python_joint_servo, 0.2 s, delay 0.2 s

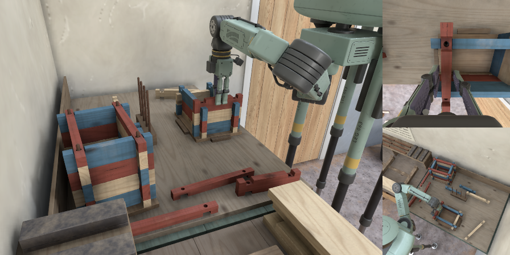R joints -44 111 65 131 -123 -93 -93, 497 -152 974, -1 0 -100, 0 -100 0, 30. Torso joints 617. Base. Camera 923 672 1340, -32 -82 -47, -93 36 1
arm.servo_j([-0.773, 1.946, 1.135, 2.287, -2.141, -1.627, -1.616])
arm.gripper.move(0.030)
torso.move(0.617)
base.move(0.000, 0.000, 0.000)

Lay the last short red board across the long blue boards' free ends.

arm.servo_j([-0.833, 1.947, 1.033, 2.249, -2.209, -1.711, -1.570])
arm.gripper.move(0.038)
